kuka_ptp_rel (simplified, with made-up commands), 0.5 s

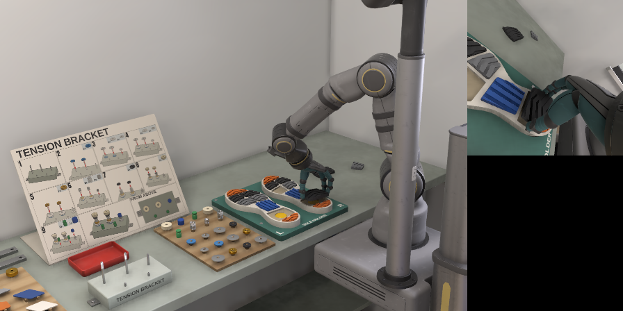R joints -41 7 -18 128 -30 70 139, 339 17 55, 0 0 -100, -17 -98 0, 65, tips 13 1 105, 17 78 106, 4 80 105. Torso joints 510. Base. Camera -843 1228 844, 73 -57 -37, -63 -78 -4

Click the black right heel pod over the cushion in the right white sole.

PTP_REL {A1 -0.36, A2 1.16, A3 0.48, A4 1.01, A5 -1.11, A6 -2.07, A7 0.40}
GRIP(49.3)
